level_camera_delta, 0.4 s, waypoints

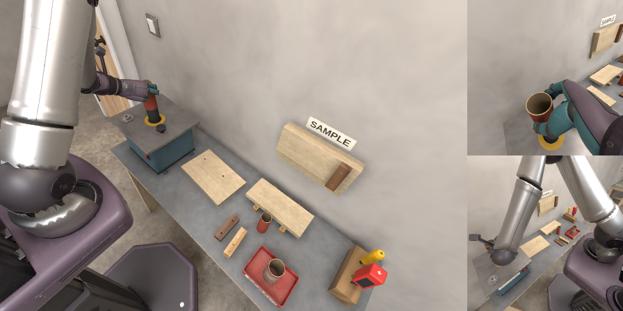R -320 514 757, 2 69 72, 100 -1 -1, 48, tips 16 14 125, 23 77 125, 6 77 126, -10 42 56, -22 42 51. Base. Camera 876, 5 76 64, 100 -7 0

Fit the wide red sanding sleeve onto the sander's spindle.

R499561500502500501485t501518497i500494500m500487497r500500500l500500500 B500499500
